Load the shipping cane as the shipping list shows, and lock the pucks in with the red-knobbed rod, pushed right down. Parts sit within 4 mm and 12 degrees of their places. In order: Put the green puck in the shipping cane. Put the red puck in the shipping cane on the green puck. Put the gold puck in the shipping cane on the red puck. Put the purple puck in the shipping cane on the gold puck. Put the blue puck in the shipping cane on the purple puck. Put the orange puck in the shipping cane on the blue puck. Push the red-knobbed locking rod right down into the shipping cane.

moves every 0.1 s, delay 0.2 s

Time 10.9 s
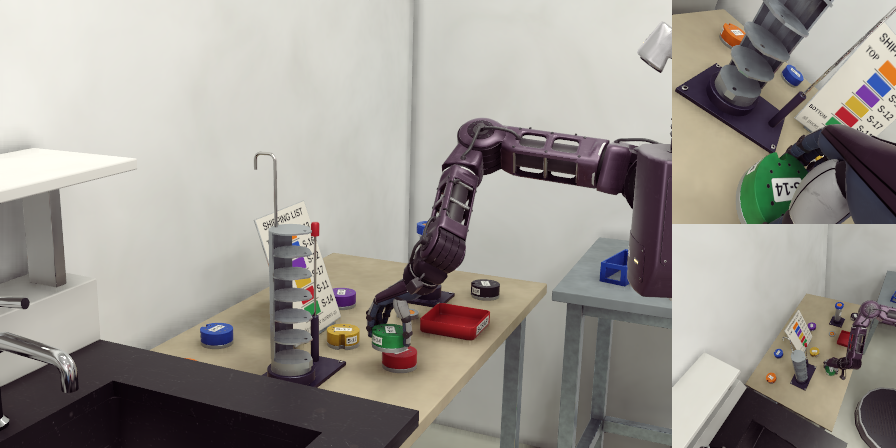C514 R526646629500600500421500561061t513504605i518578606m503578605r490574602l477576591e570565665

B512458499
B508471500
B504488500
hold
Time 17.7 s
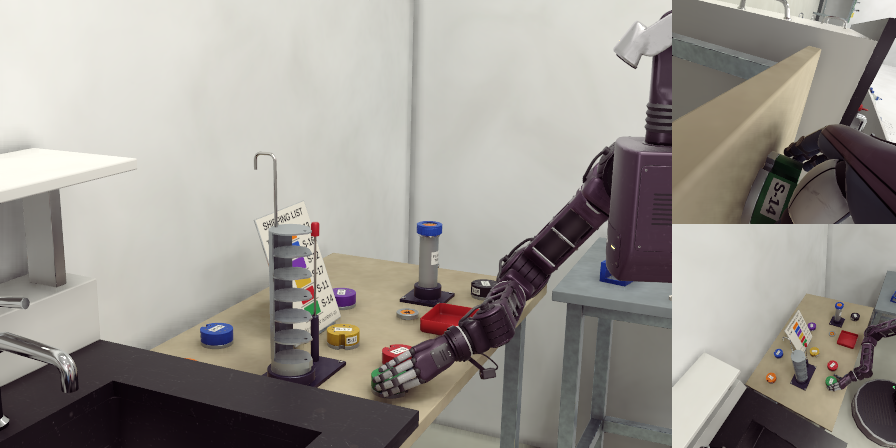C514 R527663616422548539455500411081t512489603i518589604m503590606r489590603l477588586e597634681

hold
R501500499
Rt500510501i500491501m500490500r500490500l500493504
Rt500513501i500488501m500488500r500488500l500491505
Ri500487500m500489499l500491504
Ri500490500m500489500r500490499l500490503
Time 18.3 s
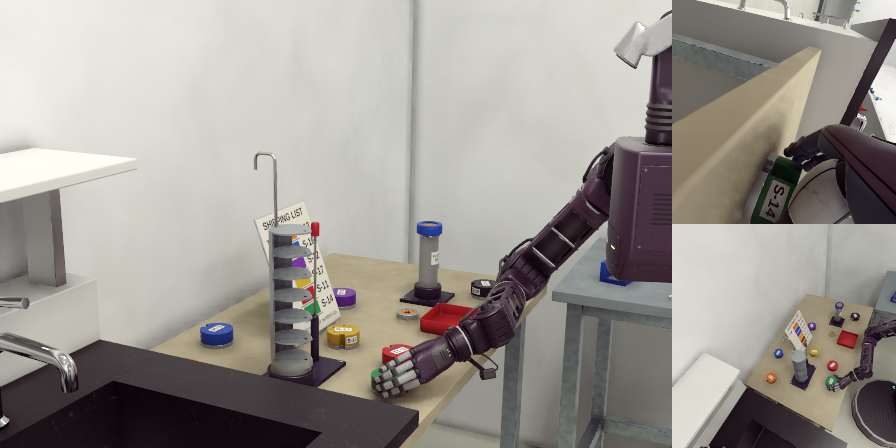C514 R527663615422548539455500411081t512491603i518587605m503588606r489588603l476587586e597634680

Rt500500502i499498501m499500500r500496500l500497501
Rt500507502i499496501m500499500
Rt500515502i499493501m500499500
Rt501519501i500491500m500496499
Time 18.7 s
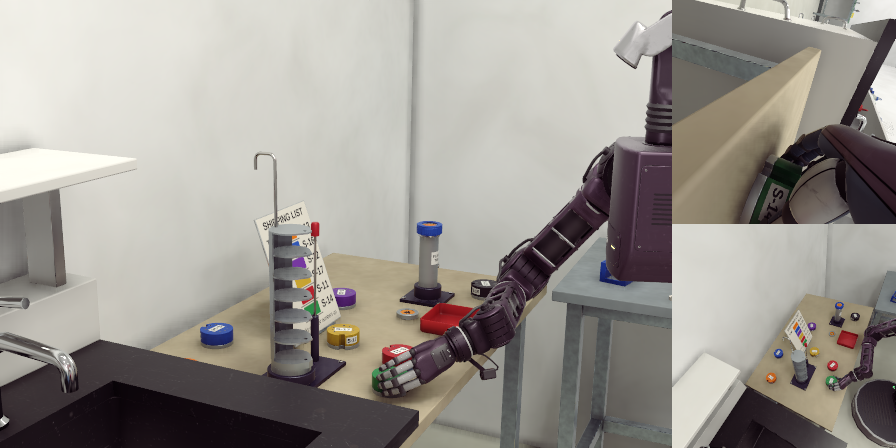C514 R527663615422548539455500411064t513499606i518576605m503577606r490575602l476575591e597634680

R500500499t501519501i500488500m500494500r500498500l501498501
Rt501517501i500487500
Rt500516500m500493500
Rl500499500
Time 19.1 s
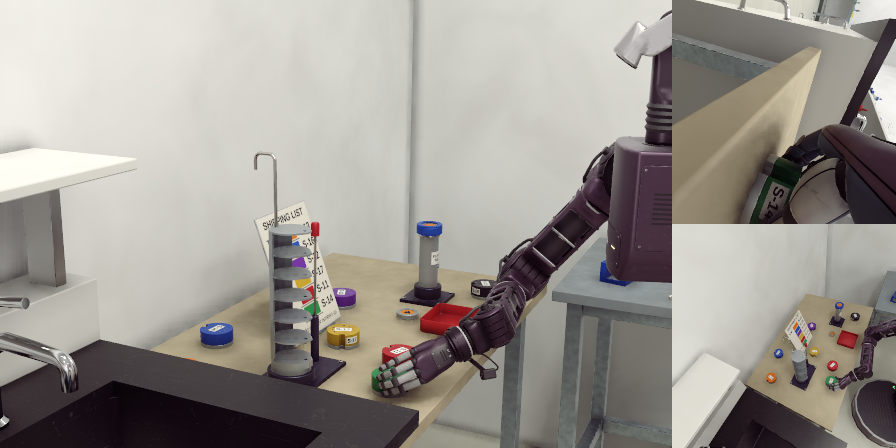C514 R527663615422548539455500411062t513503607i518577606m503578605r490575603l476577591e597634680

Rr500499500
Rt501517500r500504500l500504498
Rr500510499l501504498
Rl500503499
